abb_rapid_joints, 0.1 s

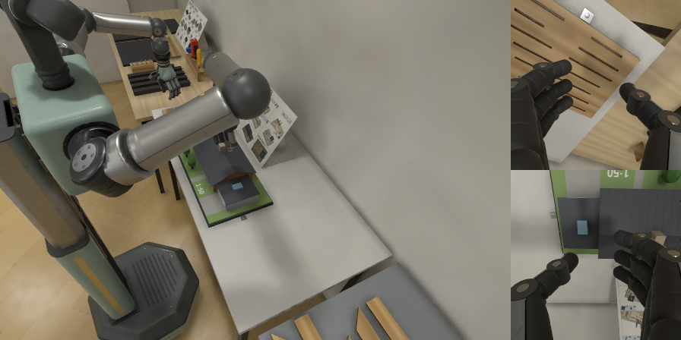R joints 122 23 -113 114 -69 22 92, 463 -79 282, 0 0 -100, 4 100 0, 39, tips 0 -29 145, 23 28 147, 0 28 147, -23 27 147. L joints 103 75 -112 96 -81 2 40, 464 501 163, 0 0 -100, -33 94 0, 53, tips 0 36 145, 23 -34 147, 0 -34 147, -23 -34 147. Torso joints 809. Base. Camera 81 -763 995, 41 54 -73, 83 -55 7
T_ROB_R: MoveAbsJ [121.6,22.8,-112.8,113.9,-69.0,22.5,91.7], vmax, fine, tool0;
T_ROB_R: g_MoveTo 39.4;
T_ROB_R: Set_thumb [0.0,-29.2,144.8];
T_ROB_R: Set_index [23.0,27.5,146.6];
T_ROB_R: Set_middle [0.0,27.9,146.8];
T_ROB_R: Set_ring [-23.0,27.2,146.6];
T_ROB_L: MoveAbsJ [103.4,74.8,-111.9,96.2,-80.7,2.3,40.5], vmax, fine, tool0;
T_ROB_L: g_MoveTo 52.9;
T_ROB_L: Set_thumb [0.0,36.3,145.2];
T_ROB_L: Set_index [23.0,-34.3,146.8];
T_ROB_L: Set_middle [0.0,-34.3,147.1];
T_ROB_L: Set_ring [-23.0,-34.1,146.9];
Set_torso [809.1];
Set_base [0.0,0.0,0.0];

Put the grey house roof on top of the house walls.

Stop;
